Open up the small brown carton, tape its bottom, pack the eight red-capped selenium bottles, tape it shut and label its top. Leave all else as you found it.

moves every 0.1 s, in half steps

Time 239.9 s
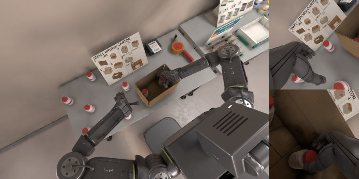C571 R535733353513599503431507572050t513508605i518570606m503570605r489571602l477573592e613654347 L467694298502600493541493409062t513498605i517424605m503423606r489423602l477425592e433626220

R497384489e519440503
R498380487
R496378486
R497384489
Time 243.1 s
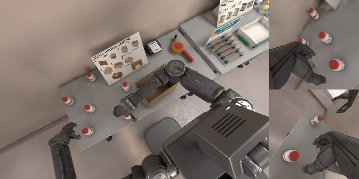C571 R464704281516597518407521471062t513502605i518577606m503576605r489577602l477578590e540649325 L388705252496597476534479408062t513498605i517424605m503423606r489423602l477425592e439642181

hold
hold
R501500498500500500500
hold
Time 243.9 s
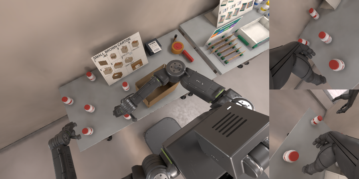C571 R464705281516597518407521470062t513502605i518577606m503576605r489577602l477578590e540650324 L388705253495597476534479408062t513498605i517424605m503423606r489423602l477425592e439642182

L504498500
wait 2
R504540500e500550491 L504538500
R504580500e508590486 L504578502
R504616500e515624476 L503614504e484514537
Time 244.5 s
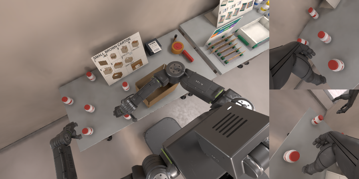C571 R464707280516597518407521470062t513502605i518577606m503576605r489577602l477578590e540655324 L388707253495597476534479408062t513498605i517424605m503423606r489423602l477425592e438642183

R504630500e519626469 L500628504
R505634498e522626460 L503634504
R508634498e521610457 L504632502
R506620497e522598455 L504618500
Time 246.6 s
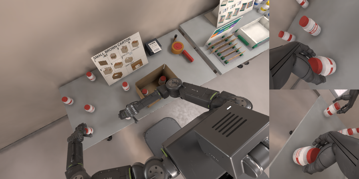C571 R465742281516597518407521470058t513503605i518575606m503573605r489574602l477571591e546684314 L388742254495597476534479408057t513496605i517426605m504426606r489426602l478429593e434649197

Rt500510500i500490500m500488500r500488500l500488500 Lt500490500i500511500m500512500r500512500l499508499
Rt500510500i500489500m500494501r500489500l500494500 Lt500490500i500511500m500512500r500511500l499507499
Rt500510500i500495500m500504500r500495500l500497500 Lt500502500i500505500m500501499r500505500l500504500
Rt500498500i500494500r500496500 Lt500493499m500503498r500503500
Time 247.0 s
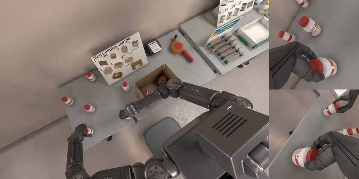C571 R465742280515597518407520470039t513513605i518563606m503567606r489560602l477560592e546683314 L388742254495597477534479408042t513491605i517437606m503435606r489440602l477439592e434649197

Rt500505499i500496499m500495499r500497500l500499500 Lt501477495i500508498m500507497
Rt500507498i500494498 Lt502470493i500512497m500508498
Rt500511498i499494498m500492499r500498500l500498500 Lt502475494
Rt500512498i499493499m501494499r500498500 Lt501481496m501511498r500504500l500503500
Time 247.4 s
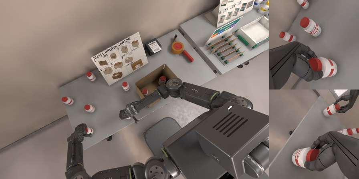C571 R465742280515597518407520470036t513513604i518560605m503564605r489557602l476559592e546683314 L388741254495597477534480408035t513484604i518437605m503435605r489441602l477440592e434649197

Rt500512498m501494499l500498500 Lt501483497i500513498
Lt501482496i499513497
Rr500498499 Lt501480495r500501500
hold
hold
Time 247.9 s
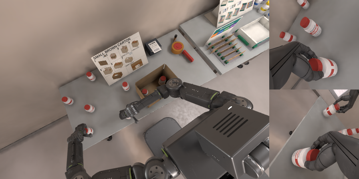C571 R465742280515597518407520470035t513513604i518559605m503563605r489557602l476557592e546683314 L388742254495597477534481408035t513486604i518439605m503437605r489443602l477442592e434649197

R502472501 L505474496t501478495
R502440501 L503444495t501477494
R502404501t499513498i500494499m500494499l500498500 L503406499t501475493i500515497m500513497r501504499l500501500
R505378498e481430535 L504378500t501474493l500503500
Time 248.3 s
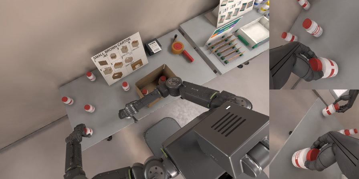C571 R465738281515597518407520470034t513514604i517558605m504562605r489557602l476557592e545681316 L388738254495597477534480408034t513485604i517439605m504437606r489443602l477442592e435647193

R505364498t499515498i500493499m500493499r501497499e473404540 L507362499t501473492i500516496m500514496
R507360499t500516497i500492498e473386542 L507358499t501471491r500504499
R511364504t500518496i500491498m500492498l501499500e480376541 L511362504
R519370511t500519496m500491498e490374540 L518368510t501469490i499516495
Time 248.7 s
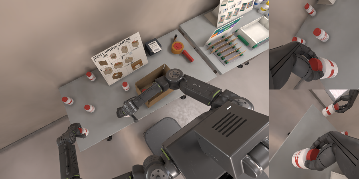C571 R465715281515597518407520470032t513515604i518557605m503562606r489557602l477555592e542666323 L388716254495597477534480408033t513485604i518441605m503438606r489444602l477445592e438644185

R526374514t500520495e500374538 L525372513t502468489i499517495m501514496r501504499
R530376516t500521495i499490497m500491497r501496499e507374533 L530374516t502467489r501505499
R531376519t500523494m500490497e511382529 L532376517t501469490
R530382516e516380520 L532382517t501470491i499516496
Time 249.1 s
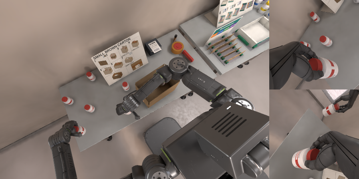C571 R469697283515597518407520470032t513515604i518557605m503562606r490557602l477554592e543647329 L392697256495597477534480408033t513485604i518441605m503438606r490444603l477445592e439642181

R523412512t500525494i499489497e514408512 L523412512t501472492i499514496m501513496
R515446506t500526493i499488497e507444504 L514446508t500474492i499513496m500512496
Rt500527492m501489496r500495499 Lt500476494i499512497m500511497r500504499
Rt500528491i500487496 Lt500478495i499511497
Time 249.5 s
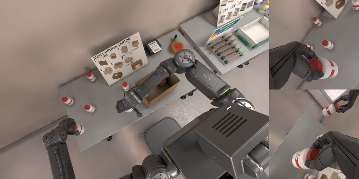C571 R471686284515597518407520470031t513515605i517557605m503562606r489558602l477554592e545636330 L394686258495597476534480408033t513485604i518441605m503438606r490444603l477445592e439641181

hold
Rt500526493r501494498 Lm501510497
Rt499524494i499489497 Lt500477494i499510497
Rt499522494i499490497m501489497 Lt500474493i499511497m501510497
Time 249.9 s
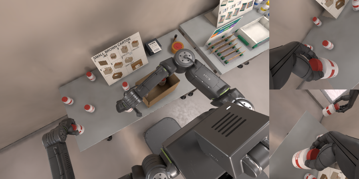C571 R471686285516597518407521470031t513516605i519556605m503562606r489557602l477554592e545636330 L394686258495597476534479408033t513486605i518441605m504438606r489445603l477445592e439641181

R504498500t499521495i499492498m501490497r501495499 L505496498t501471492i499513497m500511497r501504498
Rt498520495i499493498m501491497r501496499 Lt501468490i499515496m500512496r501505498
Rt498519495 Lm500513496
Rr501495499 L504496500t501469490r500504499
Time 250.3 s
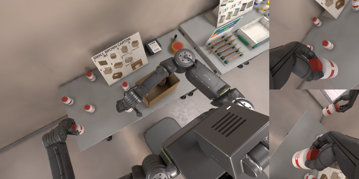C571 R471686285516597518407521470031t513515605i519556605m503562606r489557602l477554592e546636330 L394686258495597476534479408033t513485605i518441606m503438606r489445602l477445592e439641181

Rt499520495 Lt501471491i499514496m501512496
Rt500524494i499491497m500490497 Lt500473492i499513496
Rt500526493i499489497m500489497r501494498 Lt500475493i499512496
Lt500476494i500512497m501511497
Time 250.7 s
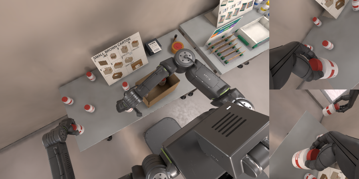C571 R471686285516597518407521470031t513515604i519556605m503562606r489557602l477554592e546636331 L395686258495597476534479408033t513486605i517441605m503438606r489445602l477445592e439641181

R522498514500506500500 L524498511i500511497
R554498543499516502500i499490497 L560498528500498500500t500475493i500512497
R587498570498524504500 L595496547r501504499
R606498590497532505500t500523494i499492498m501490497e610492574 L620496561500496500500
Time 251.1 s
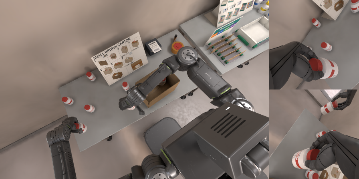C571 R476686289516597517405520476031t513515604i519555605m503562606r489557602l477554592e551636335 L400686261496597476535479409033t513485604i518441605m504438606r489445602l477445592e439641181

R616498595497534505500e622474569 L629496568
R617498598497536505500t499521495i499493498e629468559 L629496568
R616498595497536505500e636476551 L628498565501498498500
R616498595498536504500m500491497e643488544 L627498565501498498500
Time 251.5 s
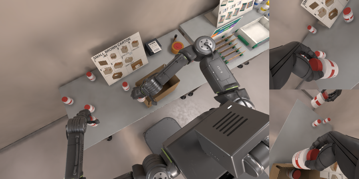C571 R492686302515598513402516491031t513515604i519556605m503562606r489557602l477554592e571633345 L417686270496597476536479409033t513485604i518441605m504438606r489445603l477445592e437639185

R616498595498536504500e649498536 L628498565
R617498598498536504500e652508526 L629498568500498500500
R619498599495536504500e657510513 L630498566500496500500
R619498599495536504500e661512501 L630498566
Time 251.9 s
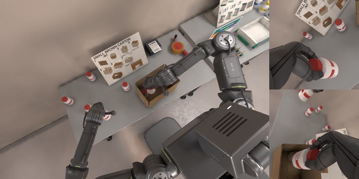C571 R509686316514599509401513509031t513515604i519556605m503562606r489557602l477554592e594633349 L436686280496597476537479410033t513485604i518441605m504438606r489445603l477445592e434635196

R620498597498536504500e657514488 L630498566e486456613
R618498596498536504500e654516477 L630498566501498498500e499432627
R618498596498536504500e649518465 L630498566501498498500e510418636
R617498598498536504500 L628498565e524418640
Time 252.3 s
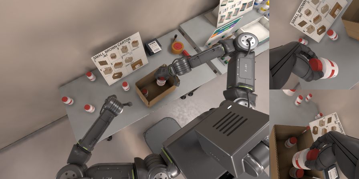C571 R529686333512599504405511529031t513515604i519556605m503562606r489557602l477554592e618635346 L458686292497597476539479410033t513485604i518441605m504438606r489445603l477445592e433627214

R618498596497534505500 L627498565500496500500e539420646
R618498596497536505500 L627498565e552426647
R616498595497536505500 L627498565e568428647
R616498595498536504500 L627498565500498500500e582434643
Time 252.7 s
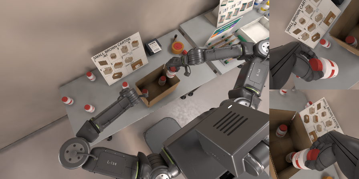C571 R546686348510600500412509546031t513515604i519556605m503562606r489557602l477554592e638638337 L478686302497597476540479411033t513485604i518441605m504438606r489445603l477445592e440615237

R616498595498536504500 L627498565501498498500e585452633
R616498597498536504500 L627498565e596456625
R615498595498536504500 L627498565503496499500e605462617
R615498595498534504500 L625498564e609474610
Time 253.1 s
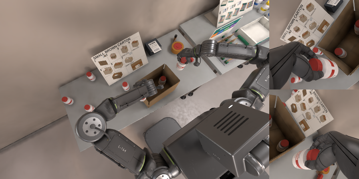C571 R562686360507600497420508560031t513515604i519556605m503562606r489557602l477554592e651641327 L495686310497597475541479411033t513485604i518441605m504438606r489445603l477445592e455607257

R597498578498530504500 L606500551e592488587
R564498551 L571498532
Lt499475494m500512496r501505498
R509496505 L511498501501500498500
